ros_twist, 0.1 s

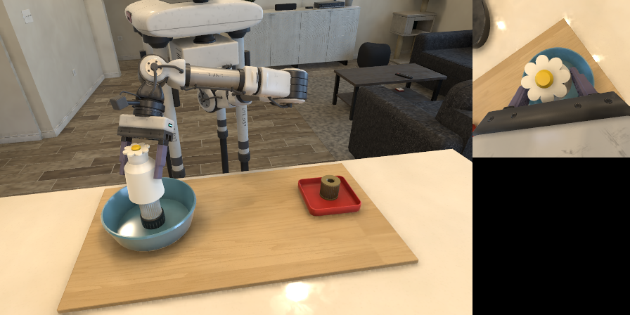R 658 -322 1083, 47 -35 -81, -60 -80 0, 72. Camera 1258 -332 1450, -79 31 -52, 39 92 -4

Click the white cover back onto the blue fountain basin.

twist: {linear: {x: -0.004, y: -0.002, z: -0.155}, angular: {x: 0.00, y: 0.00, z: 0.00}}
gripper: {position: 0.060}
